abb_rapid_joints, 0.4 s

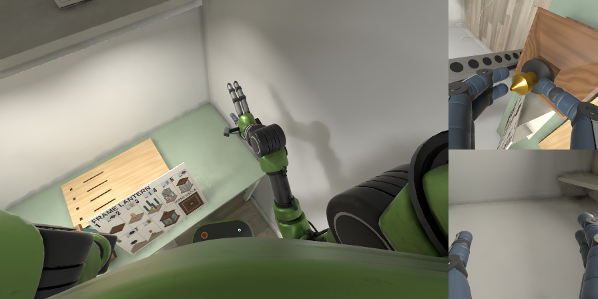R joints -15 -14 140 0 -80 0, 529 -99 485, 96 25 -8, 7 2 100, 126, tips 0 -75 146, 12 74 147, -12 74 147. L joints 76 16 92 0 -108 150, 133 620 279, -45 -46 -76, 53 54 -65, 36, tips 0 27 145, 12 -25 146, -12 -26 146. Torso joints 832. Base. Head -8 64. Camera 93 -6 1017, 43 -6 -90, -14 -99 0
T_ROB_R: MoveAbsJ [-15.1,-13.9,139.9,-0.2,-80.3,0.3], vmax, fine, tool0;
T_ROB_R: g_MoveTo 126.1;
T_ROB_R: Set_thumb [0.0,-74.9,145.6];
T_ROB_R: Set_index [11.5,73.7,146.7];
T_ROB_R: Set_middle [-11.5,73.7,146.7];
T_ROB_L: MoveAbsJ [75.9,16.0,92.4,-0.2,-108.4,149.6], vmax, fine, tool0;
T_ROB_L: g_MoveTo 35.6;
T_ROB_L: Set_thumb [0.0,26.9,145.0];
T_ROB_L: Set_index [11.5,-25.5,146.3];
T_ROB_L: Set_middle [-11.5,-26.1,145.9];
Set_torso [832.2];
Set_base [0.0,0.0,0.0];
Set_head [-7.9,64.0];

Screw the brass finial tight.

T_ROB_R: MoveAbsJ [-15.2,-13.8,139.9,-0.3,-80.3,0.4], vmax, fine, tool0;
T_ROB_R: Set_thumb [0.0,-74.8,145.6];
T_ROB_R: Set_index [11.5,73.6,146.8];
T_ROB_R: Set_middle [-11.5,73.6,146.8];
T_ROB_L: MoveAbsJ [76.2,16.1,92.2,-0.2,-108.2,151.2], vmax, fine, tool0;
T_ROB_L: g_MoveTo 35.5;
T_ROB_L: Set_index [11.5,-25.6,146.3];
T_ROB_L: Set_middle [-11.5,-25.8,145.8];
Set_base [0.0,-0.1,0.0];
Set_head [-7.9,63.9];
